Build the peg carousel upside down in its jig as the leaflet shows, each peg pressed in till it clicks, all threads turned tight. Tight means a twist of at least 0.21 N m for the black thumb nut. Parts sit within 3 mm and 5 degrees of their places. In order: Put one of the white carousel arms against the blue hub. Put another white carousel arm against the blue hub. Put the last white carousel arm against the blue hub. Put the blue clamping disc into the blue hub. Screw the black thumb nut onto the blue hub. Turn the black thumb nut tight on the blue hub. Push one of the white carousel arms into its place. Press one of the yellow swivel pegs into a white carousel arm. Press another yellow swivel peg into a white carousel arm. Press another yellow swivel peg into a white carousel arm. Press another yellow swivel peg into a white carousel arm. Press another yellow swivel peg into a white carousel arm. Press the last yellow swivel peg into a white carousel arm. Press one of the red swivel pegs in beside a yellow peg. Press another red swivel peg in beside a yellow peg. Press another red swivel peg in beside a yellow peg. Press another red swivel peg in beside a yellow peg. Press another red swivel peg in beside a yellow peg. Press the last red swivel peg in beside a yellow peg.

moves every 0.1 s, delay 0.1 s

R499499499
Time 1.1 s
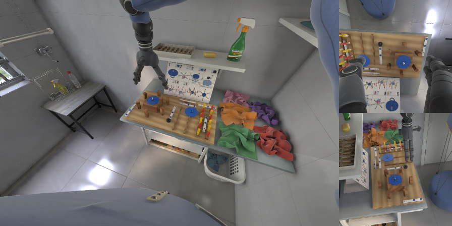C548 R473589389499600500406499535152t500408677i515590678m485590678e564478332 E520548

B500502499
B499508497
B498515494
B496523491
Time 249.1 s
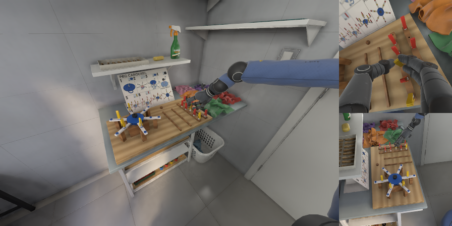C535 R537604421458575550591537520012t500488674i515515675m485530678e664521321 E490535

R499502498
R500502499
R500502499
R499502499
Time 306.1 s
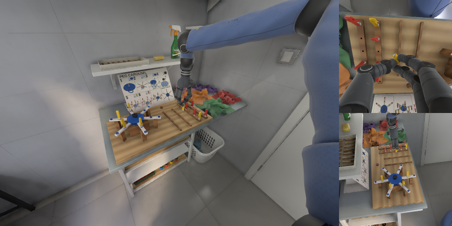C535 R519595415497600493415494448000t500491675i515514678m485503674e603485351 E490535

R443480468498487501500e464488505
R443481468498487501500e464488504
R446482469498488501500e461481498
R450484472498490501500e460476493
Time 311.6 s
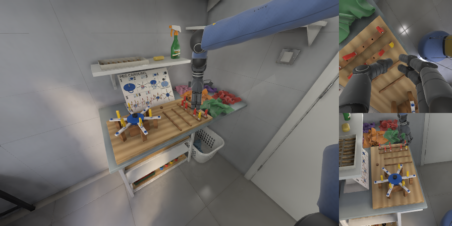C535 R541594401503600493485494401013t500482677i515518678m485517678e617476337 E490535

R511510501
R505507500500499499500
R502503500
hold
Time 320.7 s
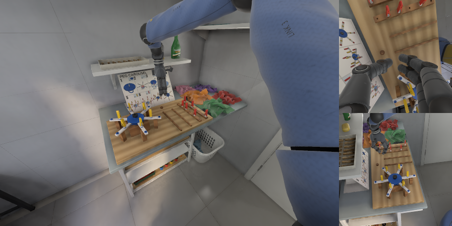C535 R489583431507599493516492402013t500481676i515517678m485517678e554472353 E490535

R549512537502509500500e516517511
R548512537501510501500e514519512
R546512535501509501500
R542511532502508500500
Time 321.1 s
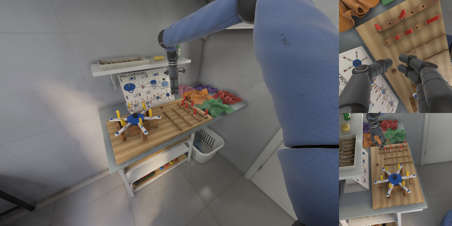C535 R513590448505600493500493400013t500481676i515517678m485517678e563480358 E490535

R536510527502507500500
R530511522501506500500
R523512517501505500500
R517512513
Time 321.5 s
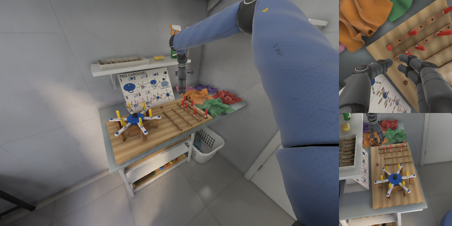C535 R525594458503600493492493401013t500481676i515517678m485517678e566485361 E490535

R510510507501502499500
R505507503
R501504500
hold
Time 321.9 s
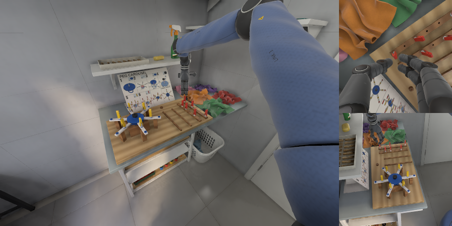C535 R529599461504600494489494401013t500481676i515517678m485517678e567489363 E490535

hold
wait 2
R499502499500499500500
R499506500500498500500e499513507
R499510500e502516508
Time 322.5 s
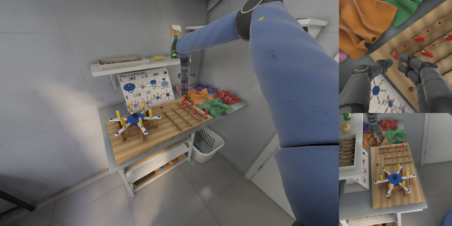C535 R529599461504600494490494401013t500481676i515517678m485517678e568490363 E490535

R499510499e504516507
R499509498
R500507498
R499504499
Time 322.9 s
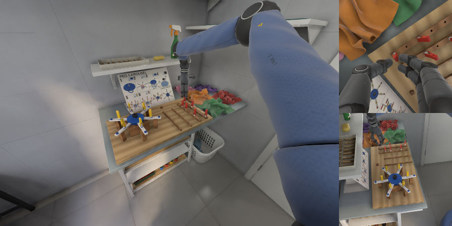C535 R529604461504600494491494401013t500481676i515517678m485517678e570494365 E490535

R499501499
hold
hold
Rt500504500i500497500m500496500
Ri500496500m500495500
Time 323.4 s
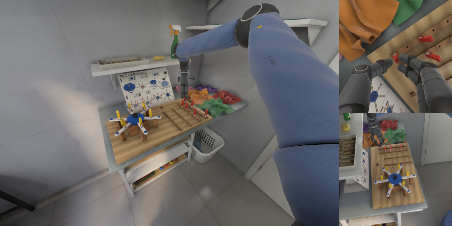C535 R529606462504600494491494401013t500481676i515517678m485517678e570495366 E490535

Rt500504500m500495500
Rt500504500i500496500m500495500
Rt500504500i500496500m500495500
Rt500505500i500499500m500495500
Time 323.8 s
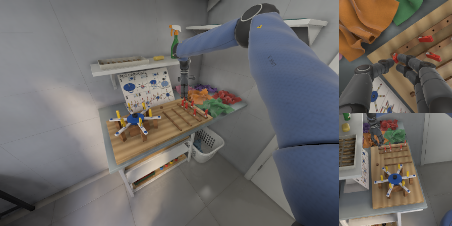C535 R529606462504600494491494401004t500486677i515513678m485511678e570495366 E490535

Rt500505498i500496498m500496498
R499498499t500512494i500490495m500492495
Rt500516491i500484493m500489494
R499497498
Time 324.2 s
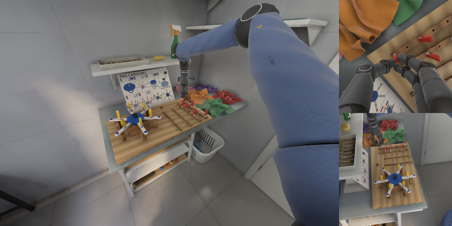C535 R529606462504600494491494401000t500490676i515513678m485504675e570495366 E490535

R498493497t500515493i500483493m500492497
R495487496500501500500t500514493
R486480490500502500500
R475477483500503500500
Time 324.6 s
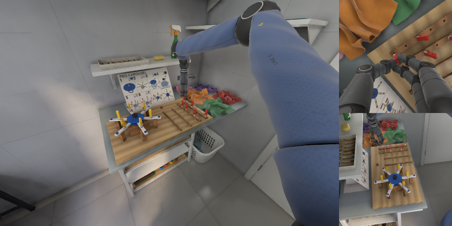C535 R528602461504600494490494401000t500490675i515513678m485502675e569494365 E490535

R464476475500505500500
R456477470499506500500
R451477466499506500500
R451478465499507500500e483488495
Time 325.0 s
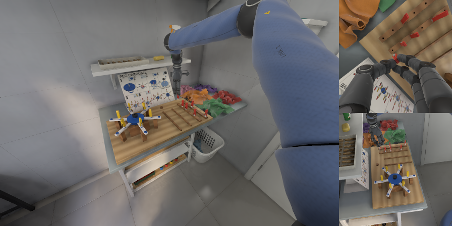C535 R512593450503600493483494402000t500490675i515513678m485502675e567488362 E490535

R449477465499507500500e476481491
R449477465498507500500e472481490
R450478466498506500500e474487492
R450478466499506501500e474486491
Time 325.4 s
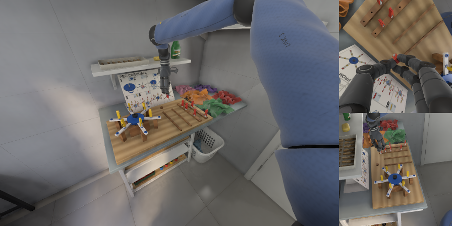C535 R491584436503600492473493404000t500490675i515513678m485502675e560480358 E490535

R451478466499507501500e473484489
R449477464499507500500e472487490
R449478465499507500500e471489491
R450480466498507500500e468487487
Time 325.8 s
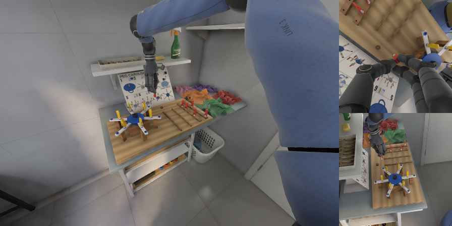C535 R470575422502600491464493407000t500490675i515513678m485502675e550472353 E490535

R449483465498507501500e469490488
R449487465499507500500e471498494
R448491464499507500500e470500495
R447495464499507501500e467497491
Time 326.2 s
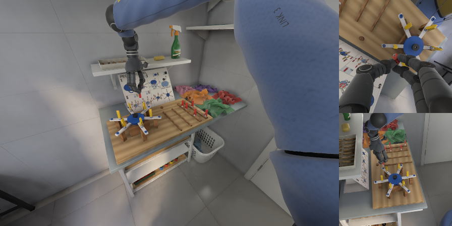C535 R449569408501599490454491411000t500490675i515513678m485502675e537467348 E490535

R447499464499506501500e468501493
R448502464499506500500
R453509468499506500500t500514494i500482492
R460518473499506501500
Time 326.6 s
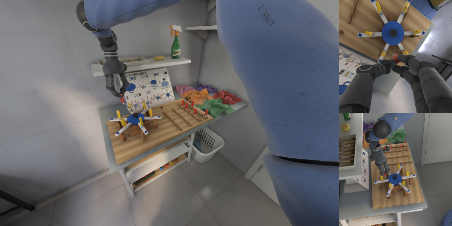C535 R427569393501599488446491416000t500490675i515513678m485502675e524467344 E490535

R470524479499505501500
R478526484
R484523488500502501500
R488519491
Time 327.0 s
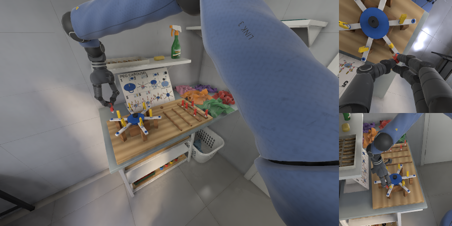C535 R415579385500599487442489419000t500490675i515513678m485502675e516474348 E490535

R492514493500501500500
R496509496
R498504498
R499500498500500501500
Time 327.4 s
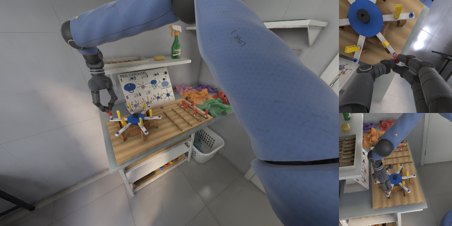C535 R412585383500599487441490420000t500490675i515513678m485502675e514479350 E490535

R500499498e499500500
hold
hold
hold
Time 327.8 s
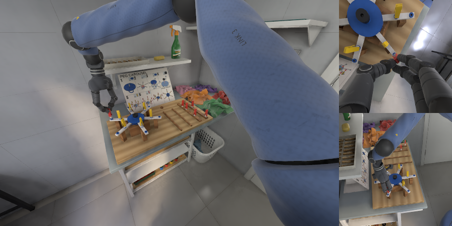C535 R412585383499599487441489420000t500490675i515513678m485502675e515478350 E490535

hold
hold
hold
R500499499
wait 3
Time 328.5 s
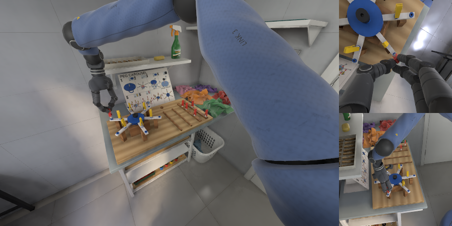C535 R412585383499599487441489420000t500490675i515513678m485502675e515478350 E490535

R499500498500501499500
R498501498501502499500
R498502498502501499500
R499502498502500499500
R499502498502500499500
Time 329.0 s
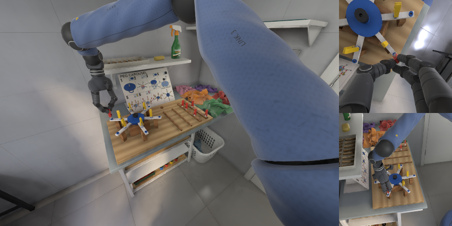C535 R412586383500599488439490421000t500490675i515513678m485502675e514479350 E490535

R499503499
R499505499i500481492
R500506499
R500507499
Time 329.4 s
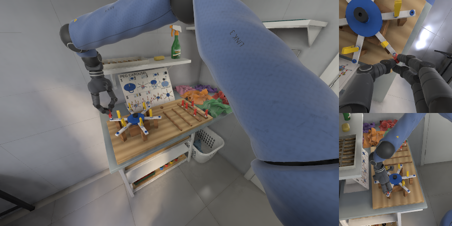C535 R412587383501599490439492421000t500490675i515513678m485502675e513479350 E490535

R500508499
R499509499
hold
hold
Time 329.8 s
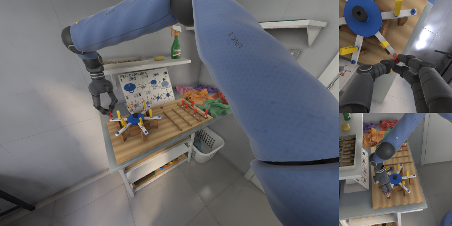C535 R412589383501599490439492421000t500491675i515513677m485502675e513480351 E490535

hold
R500502499t500507497i500489496m500496498
R500500499t500501500i500499500m500499500
R500500499t500499500i500501500m500501500
R499500498t500498500i500502500m500503500
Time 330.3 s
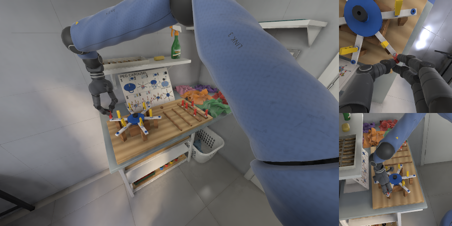C535 R412589383501599490439492421000t500490675i515513678m485502675e513480351 E490535

R499500498t500496500i500503500m500504500
R499498498t500494500i500505500m500509501
R500492499t500493501i500505500m500511502
R502484500m500510502
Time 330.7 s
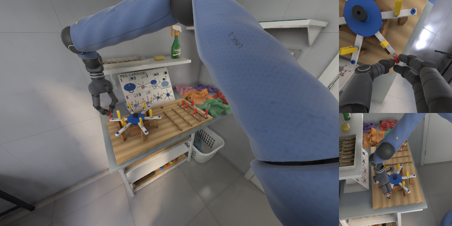C535 R412589383501599490439492421002t500486676i515517678m485506675e513480351 E490535

R509474503500499500500i500499500m500507502
R520469507500498500500
R537475515500496500500e526482496
R552485523500494500500e537485500
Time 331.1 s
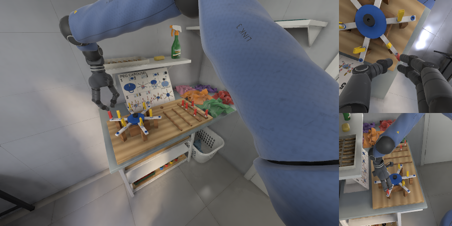C535 R416580385501599490440492420013t500481676i515519678m485516677e517475348 E490535

R560494527500493500500e542490503
R562498527500492500500m500501500e544492503
R561499526501492500500
R560498525501493500500
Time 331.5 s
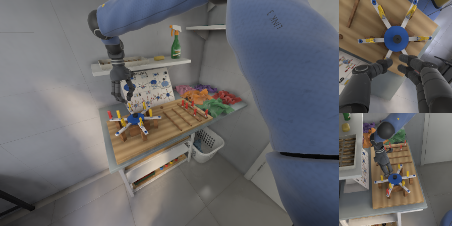C535 R440576396501600490449492415013t500481676i515518678m485517678e535469348 E490535

R560498525501493499500
R560501526500493499500e533496498
R559506526500493499500e531498499
R559510526501493499500e531502501
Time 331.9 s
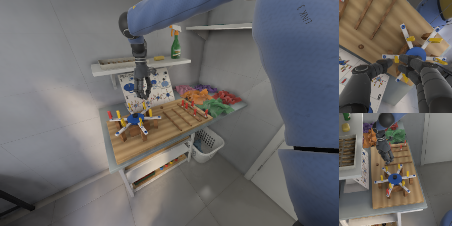C535 R465577407501600491458492410013t500481676i515518678m485517678e553466348 E490535

R559513526501492499500e531506503
R559513526501493500500e536515509
R558513525501493500500e535517509
R559514525501493499500
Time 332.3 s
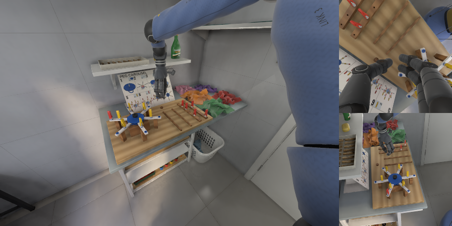C535 R491582418502600492468493405013t500481676i515518678m485517678e568468349 E490535

R557513525501493499500
R557512525501493499500e530518507
R555512523501493499500e529520508
R552513522501494499500e522516506
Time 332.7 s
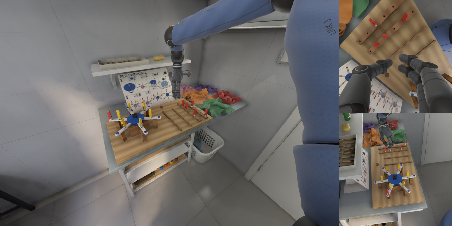C535 R515588429502600493478493403013t500481676i515518678m485517678e582474351 E490535

R543512519501495499500e514510503
R535511516501495500500
R528511512501496500500e513516507
R522512509501497499500e513521510
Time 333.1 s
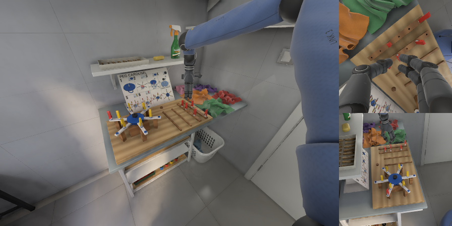C535 R535594438503600493486494401013t500481676i515518678m485517678e590479352 E490535

R514511505e509518509
R507507502
R502502499
R500499499
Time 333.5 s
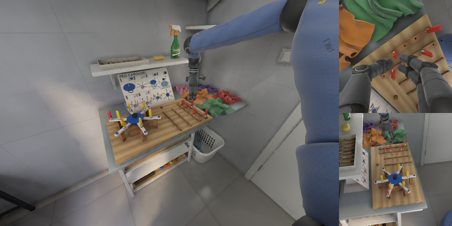C535 R541599441503600494489494401013t500481676i515518678m485517678e595484353 E490535

R499499499500500500500
R499499499
hold
hold
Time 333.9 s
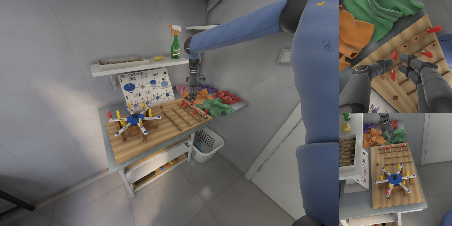C535 R542599441504600494489494401013t500481676i515518678m485517678e595484354 E490535

hold
hold
R499498499
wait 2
R498502499500499500500
R498506500500498500500
R499509500
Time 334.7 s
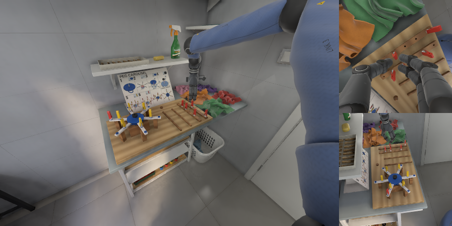C535 R541600441503600494490494401013t500481676i515518678m485517678e595485355 E490535

R500509500
R499508499
R499507498
R499505498
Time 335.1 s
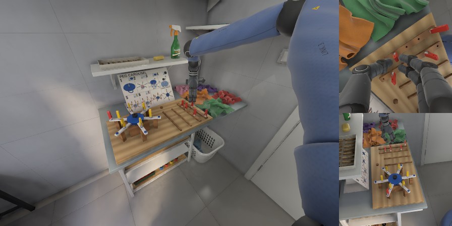C535 R542604441504600494491494401013t500481676i515518678m485517678e595487355 E490535

R499502499
hold
hold
hold
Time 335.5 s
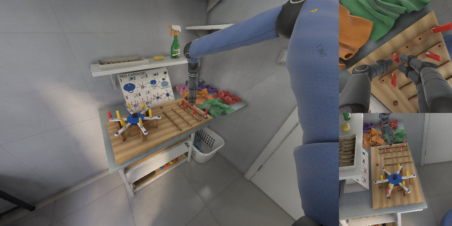C535 R541606441504600494491494401013t500481676i515518678m485517678e595488356 E490535

Rt500504500i500496500m500496500
hold
Rt500505500i500496500m500496500
Rt500505500i500496500m500496500
Rt500504500i500496500m500496500
Rt500499500i500501500m500496500
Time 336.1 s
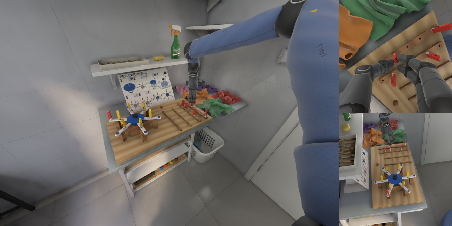C535 R541606441504600494491494401005t500486676i515514678m485513678e595488356 E490535

R499498498t500499500i500501500m500496500
Rt500501499i500499499m500501500
R499498499t500509497i500493498m500496498
R499497499t500516494i500487496m500491496
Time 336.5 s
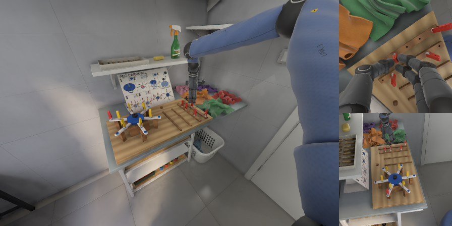C535 R541606441504600494491494401003t500486677i515514678m485509678e595488356 E490535

R499492498t500519491i500484494m500487494
R497484497i500483493
R492472494500499500500t500515492i500481492
R486462489e489481492
